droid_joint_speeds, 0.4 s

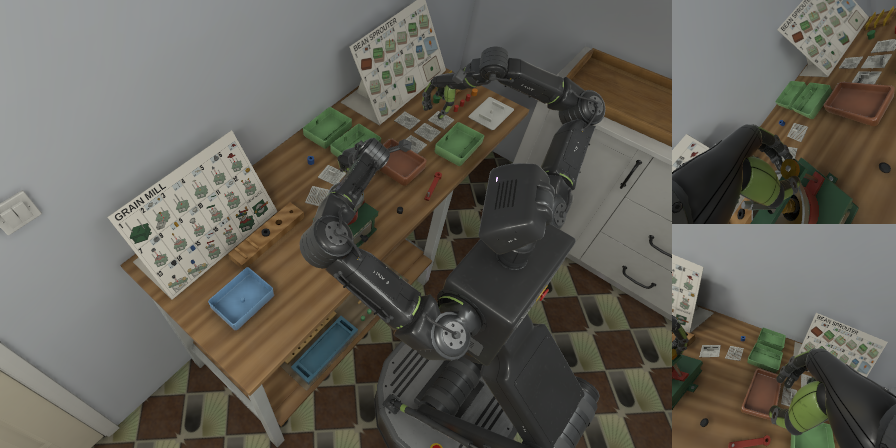R joints 146 72 -111 109 -82 81 -128, 440 -317 317, 4 26 -97, 98 -18 -1, 33, tips 15 23 125, 24 71 125, 6 71 125, -10 41 66, -21 39 60. L joints 120 13 -105 93 88 -60 59, 502 -60 205, 0 0 -100, -91 42 0, 18, tips 20 -29 124, 23 -65 126, 6 -59 125, -10 -41 57, -22 -41 51. Torso joints 335. Base. Camera -87 681 1287, 40 -43 -81, -75 -66 -1

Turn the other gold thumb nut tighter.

[0.01, 0.01, 0.00, 0.01, 0.00, 0.01, 0.00, 0.66, 0.000, 0.000, 0.000, 0.000, 0.000, 0.000, 0.000, 0.000, 0.000, 0.000, 0.000, 0.000, 0.000, 0.000, 0.000, -0.34, 0.19, 0.33, -0.18, 0.47, 0.16, -1.61, 0.96, -0.003, -0.002, -0.001, -0.001, 0.003, -0.002, 0.001, 0.003, -0.001, 0.000, -0.002, -0.002, 0.000, 0.000, 0.000, 0.000, 0.000, 0.000, 0.000]
